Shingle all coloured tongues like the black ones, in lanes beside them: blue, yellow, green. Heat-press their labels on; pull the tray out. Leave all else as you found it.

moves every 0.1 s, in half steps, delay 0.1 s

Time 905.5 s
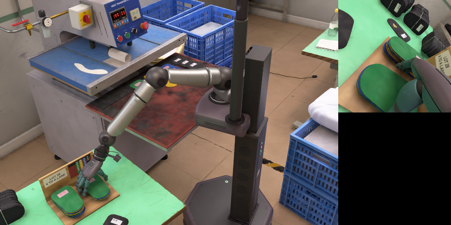C535 R400811549498600498430497428096t515483620i521608623m504611623r487611619l472609599e477702604

Rt500509503i500490500m500489501r500488501l500491505
Rt500496499i500498500m500488500r500487500l500490504
Rt500493497i500503500m500488500r500487500l500490504
Rt500496499i500499500m500501500r500495500
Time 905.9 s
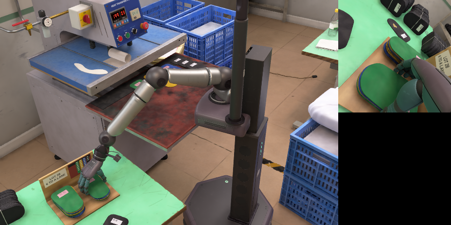C535 R400811549498600498430497428090t515490623i521595625m504595625r487595622l472595607e477702604

Rt499505502i500497500m500504500l501500500
Rl500502499
Rt500507502i500497500m500499500r500499500l500501500
Ri500498500r500499500
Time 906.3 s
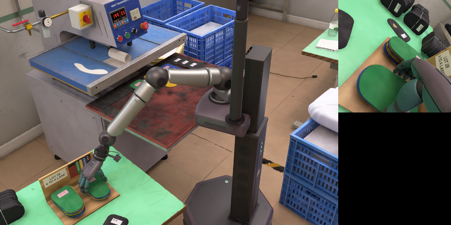C535 R400811549498600498430497428092t515486623i521593626m504595625r487591622l473591608e477702604

R502490500r500499500
R504478499
R504452499
R505426497
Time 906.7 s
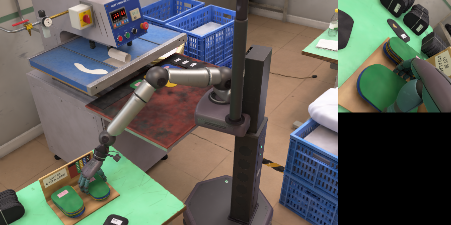C535 R400810549498600498430497428090t515488623i521592625m504593625r487592621l472591609e478701604

R507394496
R509370494
R512354498
R515352505500498500500t499504501
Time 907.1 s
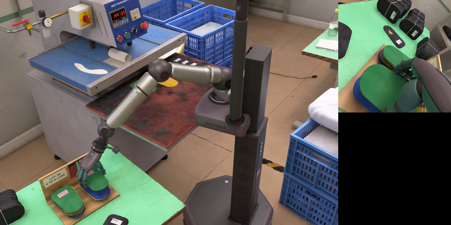C535 R401796548498600498430497428090t515488623i521592625m504593625r487592621l472591609e482691604

R524370538500496502500
R535398575e543408551
R544436609502496502500
R551466631502496500500
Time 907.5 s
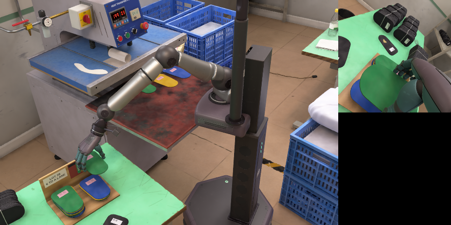C535 R404774552497600498431496427090t515488623i521592625m504593625r487592621l472591609e490676607

R552488640502496500500
R555496642502496500500
R555498644502496502500
R555498644502494500500
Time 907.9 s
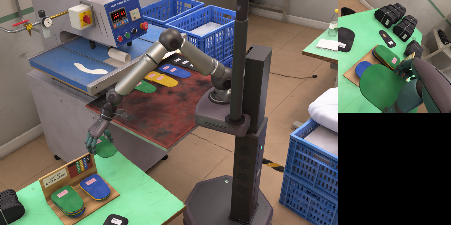C535 R412770573496600499433497426090t515488623i521592625m504593625r487592621l472591609e494665624

R555498644502494500500e529466604
R555498644502494500500e534472597
R555498642e536474591
R553498644502496502500e540478588
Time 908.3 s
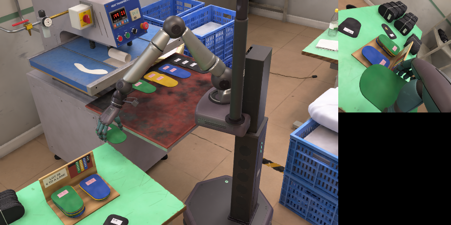C535 R420770596496600500435497424090t515488623i521592625m504593625r487592621l472591609e498659642

R553500644e543482581
R555500644502496500500
R555500644502496500500
R555498644502496500500
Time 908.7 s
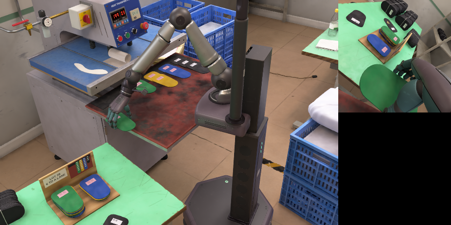C535 R429770620495600501436497423090t515488623i521592625m504593625r487592621l472591609e505655656

R553498644502496500500
R553498644502496502500
R553500644500496500500e536496546
R555500644500496500500
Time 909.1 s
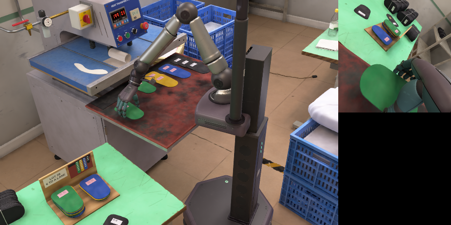C535 R437770643495600501438498421090t515488623i521592625m504593625r487592621l472591609e513654666

R553500644502496500500
R553498644502494502500
R555500644
R555498644502496502500
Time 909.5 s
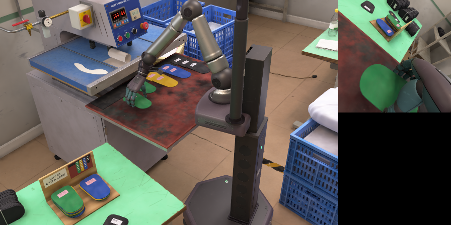C535 R445770666494600502440498420090t515488623i521592625m504593625r487592621l472591609e518654673

R555500644502496500500
R553500642502496500500
R551512641e506528552
R545526634e497536558
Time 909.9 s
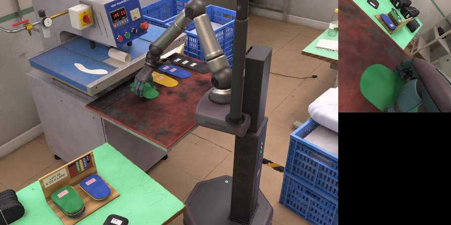C535 R454770689493600503442498418090t515488623i521592625m504593625r487592621l472591609e523656681

R531546606
R516560570
R505556536
R501540514
